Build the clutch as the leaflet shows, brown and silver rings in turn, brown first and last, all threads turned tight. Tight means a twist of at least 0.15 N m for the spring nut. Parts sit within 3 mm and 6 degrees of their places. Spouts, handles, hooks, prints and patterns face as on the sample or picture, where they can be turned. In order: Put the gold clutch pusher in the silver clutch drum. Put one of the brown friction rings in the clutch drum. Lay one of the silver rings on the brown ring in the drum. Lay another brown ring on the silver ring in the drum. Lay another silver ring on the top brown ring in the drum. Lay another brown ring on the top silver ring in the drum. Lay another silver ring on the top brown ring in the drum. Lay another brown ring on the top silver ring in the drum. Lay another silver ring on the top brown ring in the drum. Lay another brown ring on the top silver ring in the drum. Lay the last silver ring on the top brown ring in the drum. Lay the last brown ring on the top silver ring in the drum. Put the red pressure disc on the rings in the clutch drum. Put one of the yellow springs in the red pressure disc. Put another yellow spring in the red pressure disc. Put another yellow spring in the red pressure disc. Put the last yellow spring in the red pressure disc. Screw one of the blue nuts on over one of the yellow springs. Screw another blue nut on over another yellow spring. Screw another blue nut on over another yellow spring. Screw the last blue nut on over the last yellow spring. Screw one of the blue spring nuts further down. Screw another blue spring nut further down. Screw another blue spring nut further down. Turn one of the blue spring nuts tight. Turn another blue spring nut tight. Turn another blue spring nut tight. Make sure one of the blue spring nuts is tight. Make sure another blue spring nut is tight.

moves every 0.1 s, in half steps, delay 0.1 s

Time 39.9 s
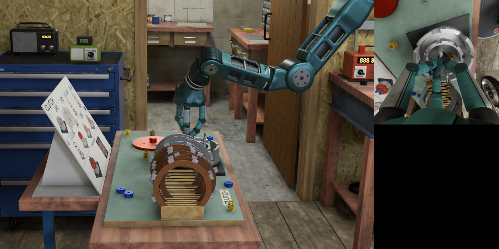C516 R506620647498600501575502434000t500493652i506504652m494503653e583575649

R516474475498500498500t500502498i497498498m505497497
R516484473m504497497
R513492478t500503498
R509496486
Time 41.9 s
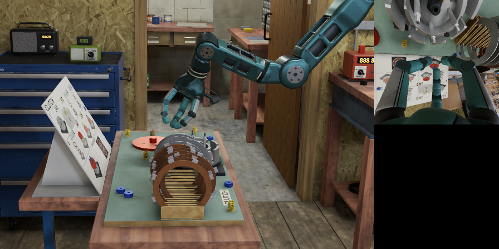C516 R493611641454583468487458410022t500481652i517510653m483510653e580574653

R479500502465572511500
R482498500465572509500
R485498501466574507500
R490498500466576505500
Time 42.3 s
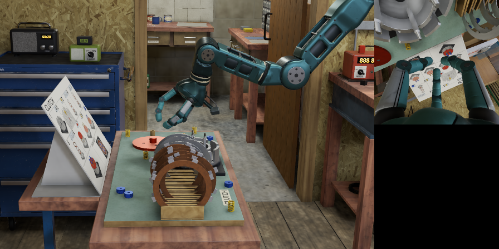C516 R488611642433571478451436440022t500481652i517510653m483510653e581574653

R492500500464576505500
R496500501465576503500
R500500502467578501500
R504500501467578499500
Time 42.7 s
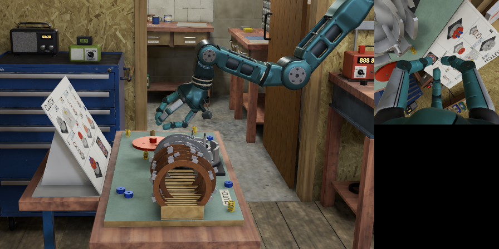C516 R486610642425566500434425490022t500481652i517510653m483510653e581574652

R508500500468576497500
R512502501468574495500
R514502501469574493500
R516502501469574491500
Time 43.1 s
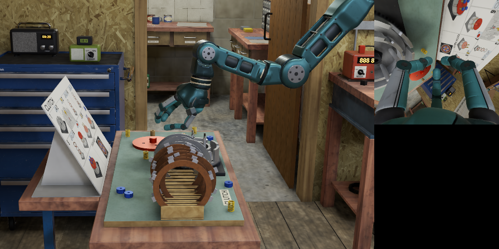C516 R488611643433570524442430542022t500481652i517510653m483510653e579572649

R518500502470574490500
R522500501470572488500
R524500501470572488500
R526500501468574485500
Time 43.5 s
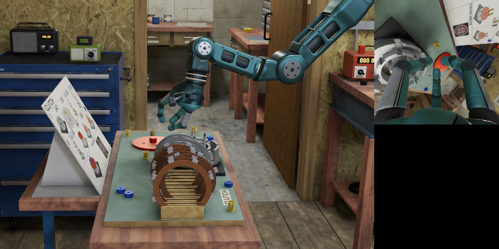C516 R492611643455581538470447579022t500481652i517510653m483510653e576569649

R526498501469574483500
R528500502469572481500
R528500502471572482500
R530500502472572480500
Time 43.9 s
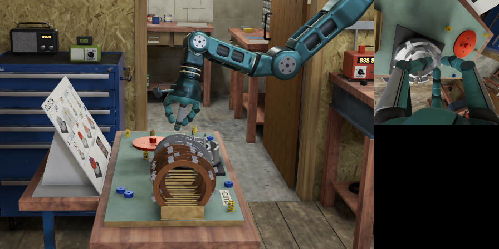C516 R498611643485593534512467594022t500481652i517510653m483510653e573567651

R530500502470572477500
R530502502470570475500
R530502502470568475500
R530502502470568475500
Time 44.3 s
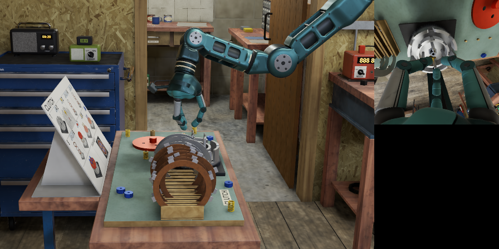C516 R505612643513598514554481582022t500481652i517510653m483510653e571566655

R530502502473564474500
R526502501476554477500
R520506502481542482500
R512510501490526490500
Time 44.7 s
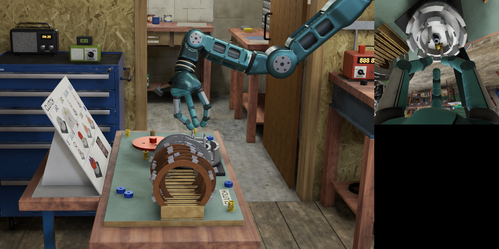C516 R512612643530594485582482555022t500481652i517510653m483510653e573568661

R506512501495512495500
R502518498
R500524498500502500500
R500530498
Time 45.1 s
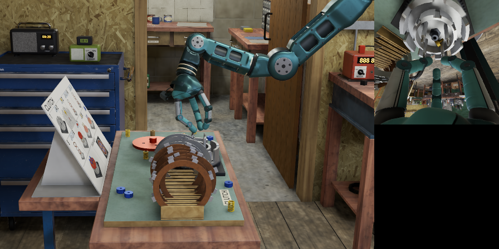C516 R513615643533592476587481545022t500481652i517510653m483510653e575570662

R500532500
R500532500
R500532500
R500530500
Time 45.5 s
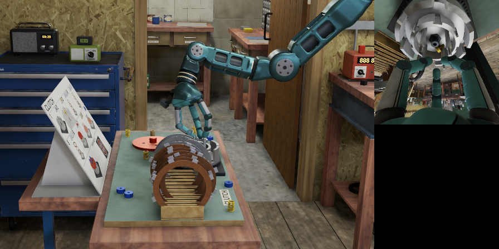C516 R513621642532592476587481544022t500481652i517510653m483510653e576570662

R500526500
R500518500
R500512500
hold
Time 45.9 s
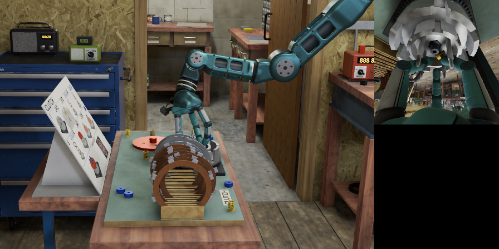C516 R513626642532592477587480545022t500481652i517510653m483510653e576571662

hold
hold
R500502500500498500500t500501500i497499499m502499499
R500506500498498500500t500504498i493496497m507496497
R500508500496498499500t500501500i498499499m502499499
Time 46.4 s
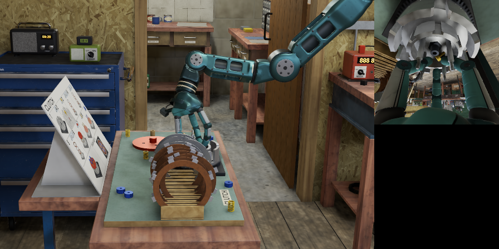C516 R513627642532592477587481545022t500481652i517510653m483510652e576571662

R500510500496498497500t500503499i495497498m505497498
R500510500t500499502i503502502m497502502
R500510500498498500500t500499501
R500508500498498500500
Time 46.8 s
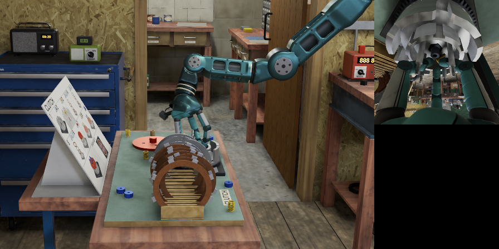C516 R513629642534591475586480547013t500484652i512507651m488507651e575569663

R500506500
R500506500
R500506498
hold
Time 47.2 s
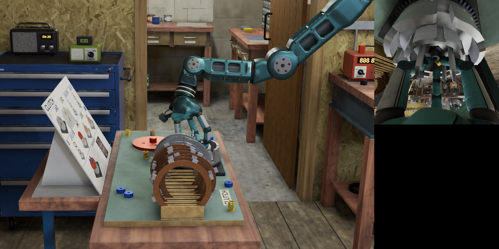C516 R513631642534590475586481548019t500482653i515509653m484509653e574569663

hold
hold
hold
hold
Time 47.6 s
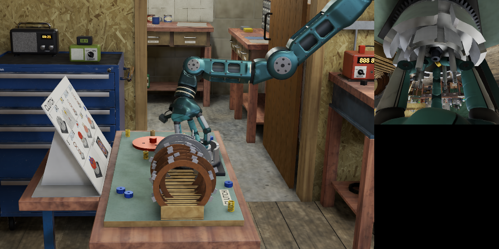C516 R513631642534590475586481548019t500482653i515509653m485509653e574569663

hold
R502502500
hold
Rm499500500
R500502498
Rt500503500i497498500m502499500
Rt500505500i496497500m504498500
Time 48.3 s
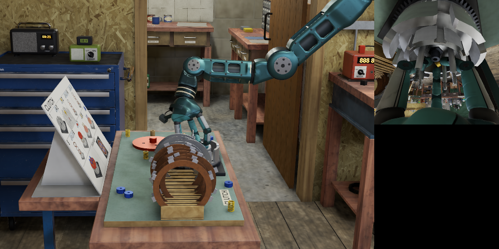C516 R513631642534590475586481547018t500482652i515509652m485509652e574569663

R500500500t500505500
Rt500505500i495497500m500500499
Rt500500499i495497500m500500499
Ri495497499
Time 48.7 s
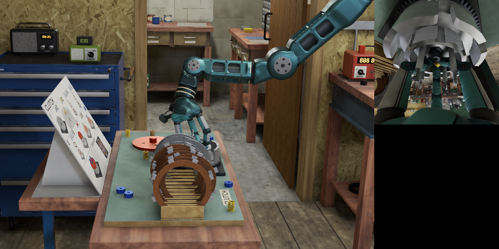C516 R513631642534591475586481548013t500486653i512507653m486508653e574569663

Ri494497499
Ri494497499
hold
Rt500503499i496497497m504498498
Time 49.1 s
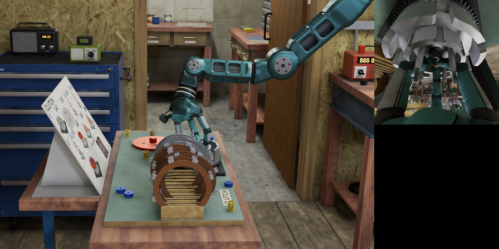C516 R514631642534590475586481547011t500485652i508505653m485508652e574569663

Rt500506498i493496495m507496497
hold
Rt500505498m507496497
hold
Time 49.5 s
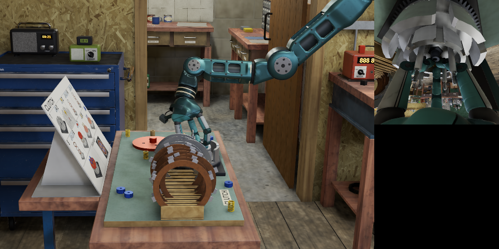C516 R514631642534590475586481547007t500487652i506504652m487508652e575569663

Ri494497497
Rt500502499m506497497
hold
hold
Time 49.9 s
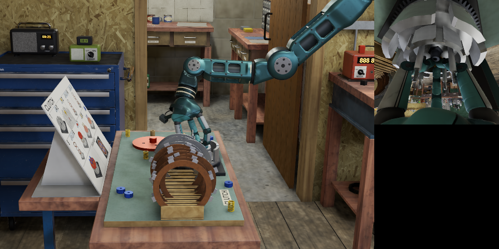C516 R513631642534590475586481547007t500487652i506504651m487508652e574569663

Rt500501499i497498498m503498498
R500498500t500501500i501500500m500500501
R500496500t500499500m499500500
R500492500t500498500i501501500m499501500
R500488500
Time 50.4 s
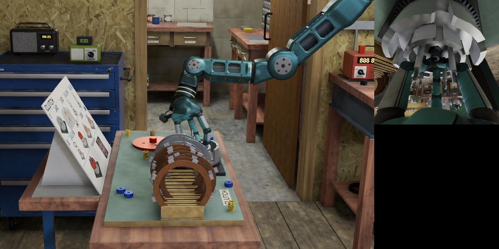C516 R513631642534590475586481547008t500487652i507504652m486508652e575569663

R500486500t500499500
R500484500t500501500m501499500
R500486500t500501500m502499500
R500492498
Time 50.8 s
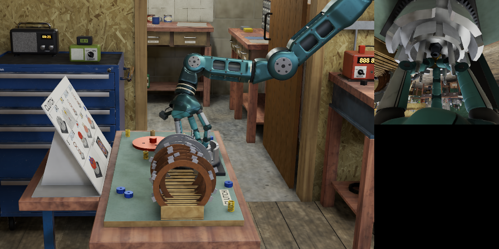C516 R513628642534591475586481547010t500486652i508504652m485508652e575569663

Rt500499500i505503500
R500498500t500499501i505503501
Rt500498501i505503501m500500501
R500500500t500497501i505503501m498501501
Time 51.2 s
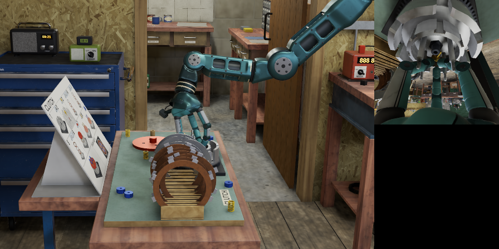C516 R513627642534590475586481548011t500486652i510506652m487507652e575569663

R498500498506504501500i503502500
R499500496509510504500
R497498493513514507500
R497498493517516508500
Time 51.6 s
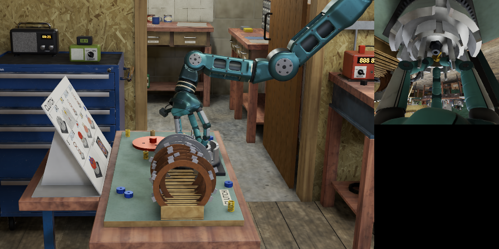C516 R513627642532592477588480544017t500483653i515508652m486508653e576570662

R497498495517516508500
R497500495513512505500
R496500497507508504500
hold
